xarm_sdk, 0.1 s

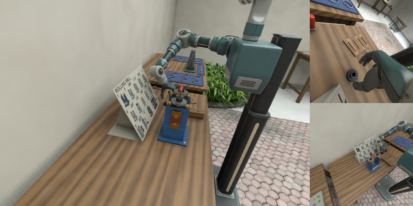R 409 -144 824, 0 -2 -100, -84 -54 1, 58, tips 15 10 124, 24 84 125, 6 83 125, -10 40 66, -21 39 60. Base. Camera 306 910 1362, 15 -86 -49, -97 -22 8
arm.set_servo_cartesian([408.8, -143.5, 823.8, 179.4, -0.7, -57.6])
arm.set_gripper_position(516)
arm.move_thumb(15.2, 10.3, 124.4)
arm.move_index(24.1, 83.6, 125.4)
arm.move_middle(6.4, 83.5, 124.9)
arm.move_ring(-9.8, 40.4, 65.9)
arm.move_little(-21.4, 38.8, 59.6)
base.move(0.0, 0.0, 0.0)

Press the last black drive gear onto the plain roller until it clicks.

arm.set_servo_cartesian([409.5, -142.2, 823.4, 179.4, -0.6, -57.6])
arm.set_gripper_position(518)
arm.move_thumb(15.1, 10.4, 124.4)
arm.move_index(24.0, 84.3, 125.1)
arm.move_middle(6.3, 84.1, 125.3)
arm.move_little(-21.5, 38.9, 59.0)
